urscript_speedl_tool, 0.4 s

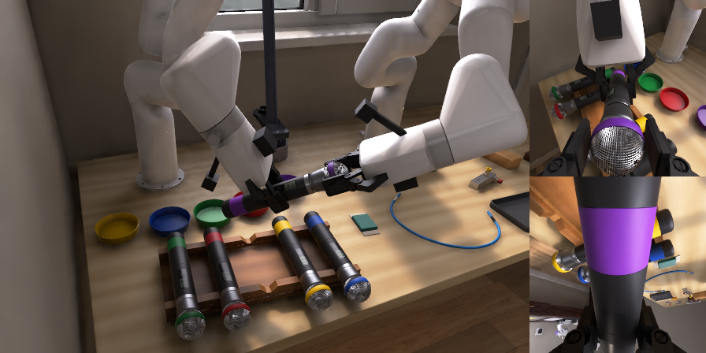R 37 410 616, 60 80 -2, 14 -8 99, 34. L 138 357 597, -87 48 16, 19 2 98, 56. Camera 585, 2 52 85, 100 -4 0

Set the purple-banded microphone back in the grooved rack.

speedl(in_tool([0.000, 0.000, 0.000, 0.00, 0.00, 0.00]), a=5) # right
rq_move(255) # right
speedl(in_tool([0.001, 0.002, 0.000, 0.00, 0.00, 1.71]), a=5) # left
rq_move(93) # left
